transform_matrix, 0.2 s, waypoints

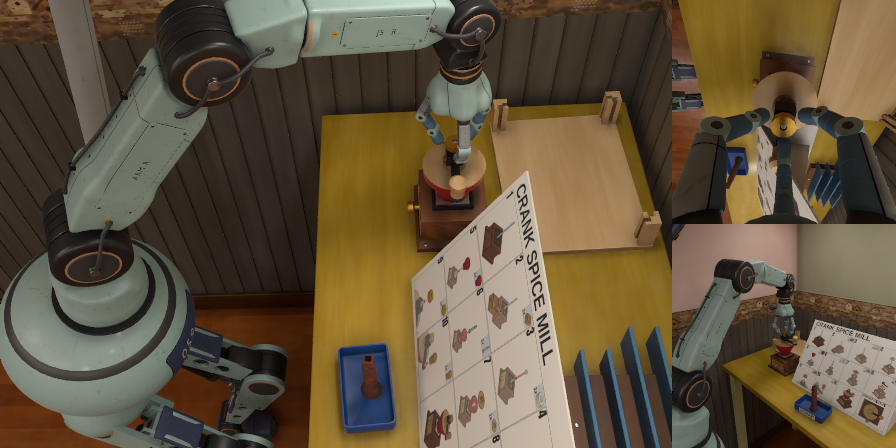R 494 230 1008, -1 0 -100, 96 -29 -1, 39, tips 0 -27 147, 23 13 147, -24 14 147. Base. Camera 484 -588 1925, -14 57 -81, 99 12 -8
matrix: 0.293 0.956 -0.008 0.494 0.956 -0.293 0.000 0.230 -0.003 -0.008 -1.000 1.008; gripper: 0.039; thumb: 0.000 -0.027 0.147; index: 0.023 0.013 0.147; middle: -0.024 0.014 0.147
base: 0.000 0.000 0.000

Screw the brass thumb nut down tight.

matrix: -0.155 0.988 -0.006 0.493 0.988 0.155 0.000 0.230 0.001 -0.006 -1.000 1.008; gripper: 0.038
